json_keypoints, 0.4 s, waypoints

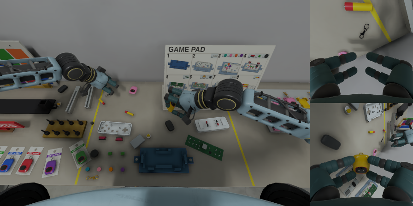R 408 -56 877, 30 64 -71, 30 64 71, 22, tips 19 -19 107, 19 19 107, -19 18 107, -19 -19 107. L 549 206 843, 43 -29 -86, 67 74 8, 17, tips 19 17 110, 19 -17 109, -19 -16 110, -19 16 109. Base. Head 0 56. Camera 124 0 1321, 56 0 -83, 0 -100 0
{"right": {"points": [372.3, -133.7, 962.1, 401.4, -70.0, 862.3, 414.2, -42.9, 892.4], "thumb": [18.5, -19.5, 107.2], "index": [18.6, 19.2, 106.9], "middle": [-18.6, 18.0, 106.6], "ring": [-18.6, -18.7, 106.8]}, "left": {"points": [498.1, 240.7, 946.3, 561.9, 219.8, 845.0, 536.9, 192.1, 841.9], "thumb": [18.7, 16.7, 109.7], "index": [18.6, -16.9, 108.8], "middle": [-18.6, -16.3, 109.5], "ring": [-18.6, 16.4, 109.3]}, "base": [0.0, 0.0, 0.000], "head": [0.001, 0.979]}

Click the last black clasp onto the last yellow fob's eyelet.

{"right": {"points": [372.2, -133.6, 962.0, 403.4, -65.1, 867.6, 411.7, -47.5, 887.1], "thumb": [18.5, -10.9, 101.6], "index": [18.6, 3.3, 94.9], "middle": [-18.6, 4.9, 97.0], "ring": [-18.6, -4.0, 96.7]}, "left": {"points": [528.5, 241.8, 946.4, 556.8, 229.6, 829.0, 523.3, 213.5, 828.4], "thumb": [18.7, 16.8, 109.1], "index": [18.6, -17.0, 108.7], "ring": [-18.6, 16.3, 109.6]}, "base": [0.0, -0.1, 0.000], "head": [-0.001, 0.977]}
